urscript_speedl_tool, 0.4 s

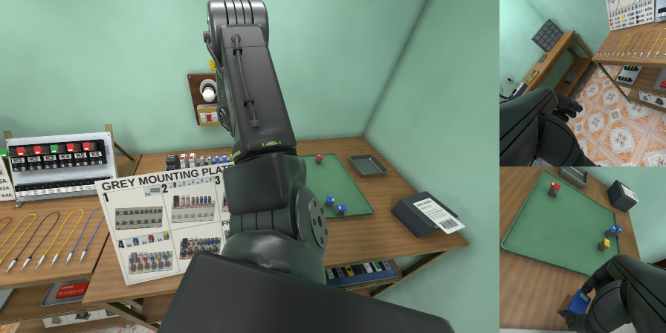R 0 483 557, -19 98 8, 92 20 -33, 13, tips 13 22 104, 12 57 105, 5 37 53, -9 36 47, -18 35 43. L -505 245 -214, 0 100 0, 97 0 -26, 81, tips 13 10 103, 18 -89 104, 3 -90 105, -11 -90 102, -24 -88 86. Base. Head -75 43. Camera 1406, 0 68 73, 100 0 0

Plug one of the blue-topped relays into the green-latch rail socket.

speedl(in_tool([-0.097, -0.135, 0.032, 0.00, 0.22, 1.03]), a=5) # right
rq_move(254) # right
set_thumb([0.000, 0.000, 0.000]) # right
set_index([0.000, 0.000, 0.000]) # right
set_middle([0.000, 0.000, 0.000]) # right
set_ring([0.000, 0.000, 0.000]) # right
set_little([0.000, 0.000, 0.000]) # right
speedl(in_tool([0.000, 0.000, 0.000, 0.00, 0.00, 0.00]), a=5) # left
rq_move(0) # left
set_thumb([0.000, 0.000, 0.000]) # left
set_index([0.000, 0.000, 0.000]) # left
set_middle([0.000, 0.000, 0.000]) # left
set_ring([0.000, 0.000, 0.000]) # left
set_little([0.000, 0.000, 0.000]) # left
set_base([0.000, 0.000, 0.000])
set_head([0.00, 0.00])
